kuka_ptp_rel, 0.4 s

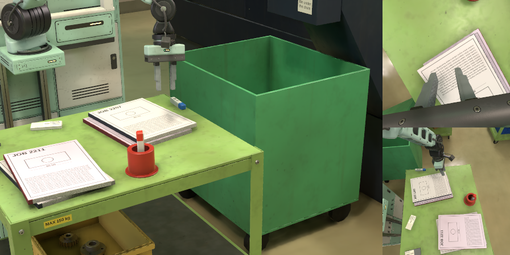R joints -22 35 18 107 -34 40 -105, 657 144 1034, 18 -10 -98, -21 -98 6, 32. Torso joints 770. Camera 2230 -689 1645, -80 46 -39, 51 86 -2

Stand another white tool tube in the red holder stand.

PTP_REL {A1 1.90, A2 11.51, A3 13.13, A4 -11.70, A5 16.42, A6 15.44, A7 -10.32}
